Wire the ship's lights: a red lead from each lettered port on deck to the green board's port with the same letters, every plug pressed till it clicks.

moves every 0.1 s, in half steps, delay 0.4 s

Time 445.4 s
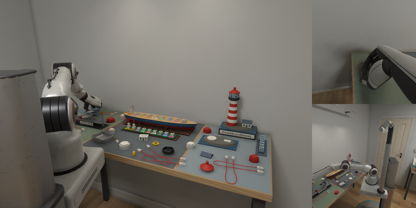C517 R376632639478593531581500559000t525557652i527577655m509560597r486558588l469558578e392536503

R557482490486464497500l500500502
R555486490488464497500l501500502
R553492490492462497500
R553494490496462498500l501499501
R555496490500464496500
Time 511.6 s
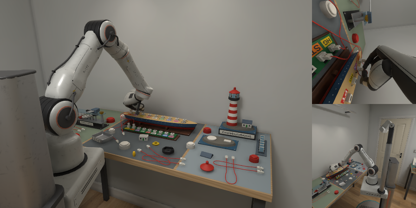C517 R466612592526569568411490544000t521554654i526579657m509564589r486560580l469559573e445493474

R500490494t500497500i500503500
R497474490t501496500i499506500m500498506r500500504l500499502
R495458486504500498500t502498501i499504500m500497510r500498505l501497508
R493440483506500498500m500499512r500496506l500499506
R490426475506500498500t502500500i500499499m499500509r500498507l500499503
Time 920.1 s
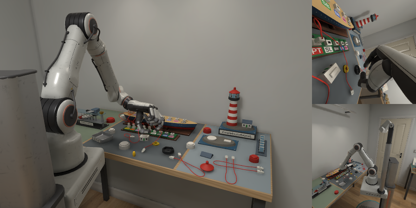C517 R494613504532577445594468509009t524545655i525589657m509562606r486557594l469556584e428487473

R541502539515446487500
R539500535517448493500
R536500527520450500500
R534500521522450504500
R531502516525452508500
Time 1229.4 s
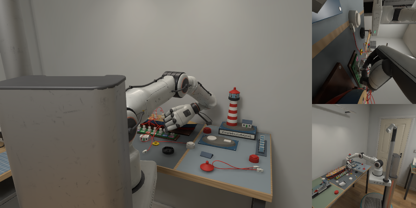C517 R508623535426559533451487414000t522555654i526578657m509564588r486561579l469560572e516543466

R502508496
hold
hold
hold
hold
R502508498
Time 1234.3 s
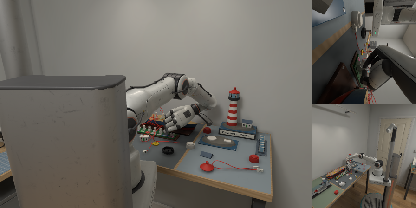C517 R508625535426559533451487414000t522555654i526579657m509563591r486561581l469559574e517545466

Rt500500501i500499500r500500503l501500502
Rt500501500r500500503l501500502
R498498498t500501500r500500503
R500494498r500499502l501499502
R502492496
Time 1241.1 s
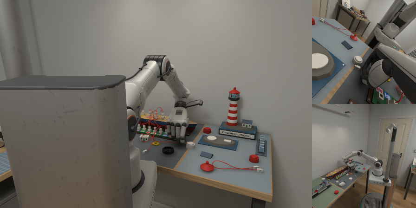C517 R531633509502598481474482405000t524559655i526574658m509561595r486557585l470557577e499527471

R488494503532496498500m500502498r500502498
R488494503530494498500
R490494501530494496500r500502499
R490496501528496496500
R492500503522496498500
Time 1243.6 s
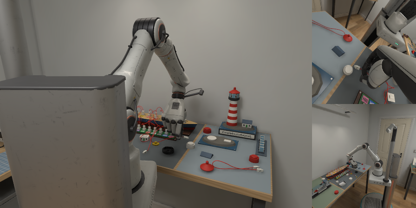C517 R526619499504600504465506406000t524559655i526574658m509564589r486561580l469559572e493494451

R510530443477514508500
R508536449484508505500
R503538464
R500532476498500498500
R501522486
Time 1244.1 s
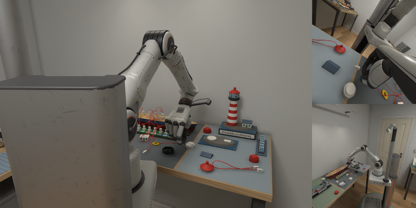C517 R527623484494597478452478415000t524559655i526574658m509564589r486561580l469559572e501504456

R501512492500500500500
hold
hold
hold
hold
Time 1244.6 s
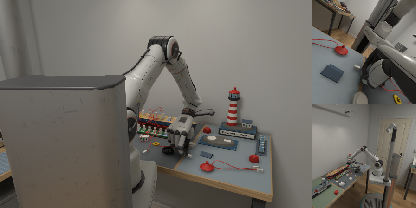C517 R528631477492596473451473417000t524559655i526574658m509564589r486561580l469559572e505509458

Rt503519489i504481487m500500502r500500501l500500501
Rt502506494i502494493m500499507r500499502l500500504
Rt500493499i499507498m500498513r500497507l501497509
Rt500489501i498511500m500499508r500497512l501497510
Rt500488502i498512501r500498510
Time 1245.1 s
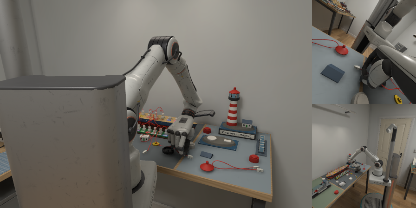C517 R528632477492596473451473417000t524559655i526574658m509564589r486561580l469559572e506509458

Rt500494501i499505501m499500503r500499506l501499503
Rm499499505l501499501
Rm500500503
Rm500501503
hold
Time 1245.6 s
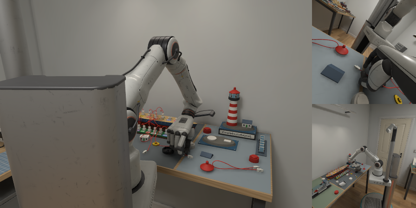C517 R528632477492596473451473417005t524548655i525586657m509562600r486557592l469556584e506509458

R498498498
hold
hold
R500498498
hold
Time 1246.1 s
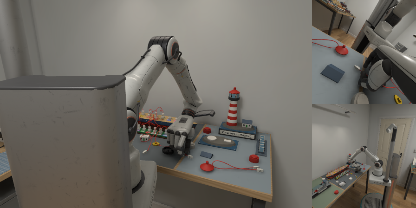C517 R528632477492596473451473417005t524548655i525586657m509562605r486557593l470555584e506509458

hold
hold
R500492498
R500484498502500498500
R506482496509506489500
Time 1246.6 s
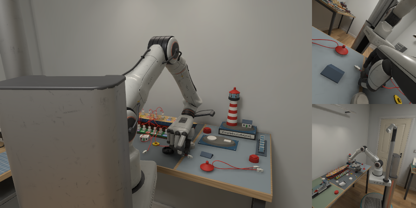C517 R528631477492596473451473417006t524548655i525586657m509562605r486557593l470555584e506509458

R512482493515512481500
R515488493516512479500
R513494493517512481500
R512498493515510483500
R510498495513508485500
hold
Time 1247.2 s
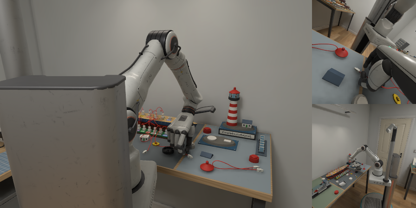C517 R529628476499598479445482418006t524548655i525586657m509562605r486557594l470555584e504503454

hold
R500498498502500500500
hold
hold
R494502480504496498500
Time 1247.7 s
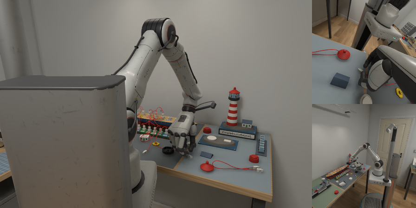C517 R533628476512599490437500422006t524548655i525586657m509562605r486557594l470555584e502495447

R489504465508492493500
R492506471
R497508490502498498500
R500508500
R498506500
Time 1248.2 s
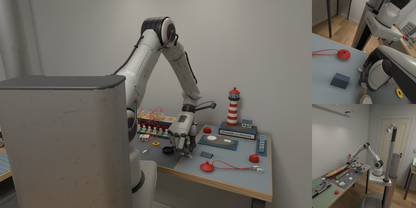C517 R533629475513599492438502422006t524548655i525586657m509562605r486557594l470555584e501493446

R500502500
R504502502
R506500504
R506500506
R506500506
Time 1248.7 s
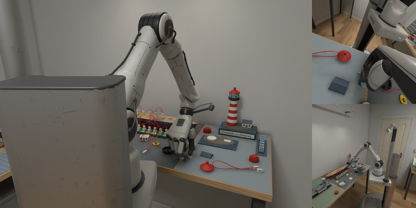C517 R532631471516599495440506420005t525548654i525586657m509562605r486557594l470555584e499491444

R506500506
R506500506
R506500504t499498501
R504496502
R502490502
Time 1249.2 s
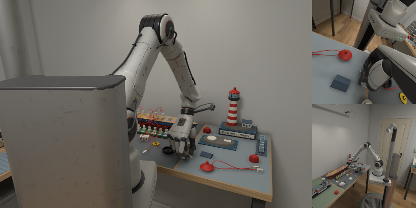C517 R534631473516599495440505420005t525549654i525586657m509562605r486557594l470555584e500492445

R502486502502500500500
R500488500t500501500
R500494504498502502500
R501502510494504504500
R501506512494506504500
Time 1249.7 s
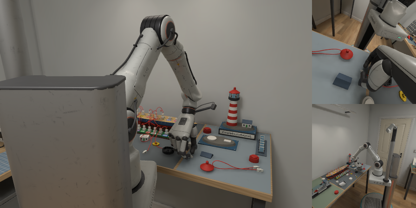C517 R535630474516599495440505420006t524547655i525586657m509562605r486557594l470555584e501493445

R501504512496506502500
hold
hold
R500498498500500500500
hold
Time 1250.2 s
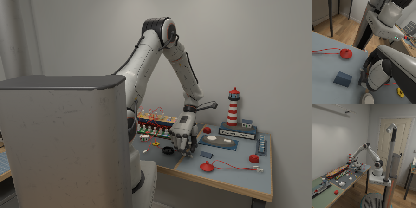C517 R535629476513599492438502422005t524548655i525586657m509562605r486557594l470555584e502495447

hold
R491494485502496498500
R482490473506494498500
R480492469506494496500i501499500
R484498473504496496500m499500500
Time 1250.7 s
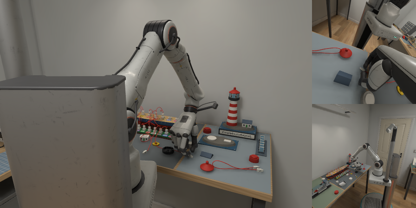C517 R536629477512599491437501423005t524548655i525586657m509562605r486557594l470555584e503497448

R491506485i500499500m499500500
R498508494502500500500m501500500
R500508500m501500500
R502504500
R504502502
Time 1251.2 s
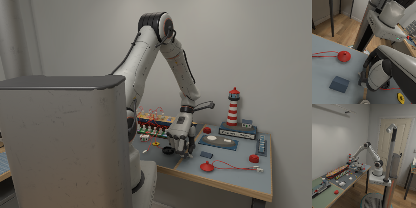C517 R532628472516599495440505420005t524548655i526586657m509562606r486557594l470555584e499491443

R506502504
R506502504t501499500
R506504504
R504504504
R504504504
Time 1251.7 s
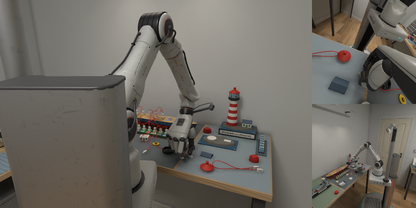C517 R532630472516599496440506420004t524549654i525586657m509562605r486557594l470555584e499491443

R504504502
R502504502
R500502500
hold
Rt499499502
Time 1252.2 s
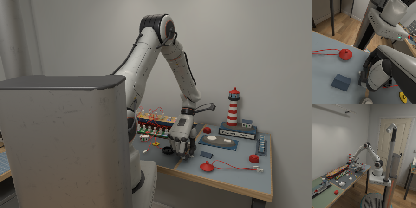C517 R534631473516599495440506420005t525548654i525586657m509562605r486557594l470555584e500493445

hold
R498496498t499498502
R498490498
R502486500
R504486502
R505492508496504502500t500501499
R503500514494508504500
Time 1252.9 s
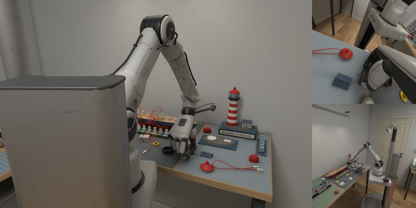C517 R534631474516599496440506420004t525548655i525586657m509562605r486557594l470555584e501493445

R505504516494508504500
R505502514496508502500
R503500508498506502500
hold
hold
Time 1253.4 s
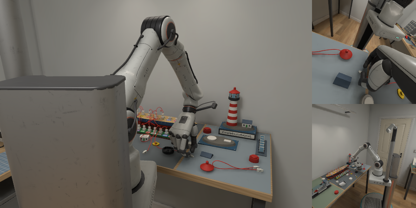C517 R535629475514599493438503422005t524548655i525586657m509562605r486557594l470555584e502494446

hold
R498506498498498494500
R498514498495496490500
R496516498493496492500
R498512498496498494500
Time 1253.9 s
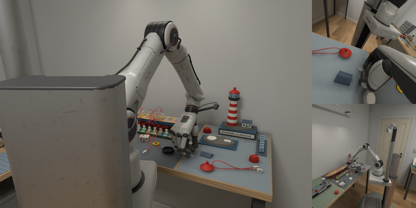C517 R536630477511599490434500425005t524548654i525585657m509562605r486557594l470555584e504497448

R500510498498498496500
R500508496
hold
hold
R502502498
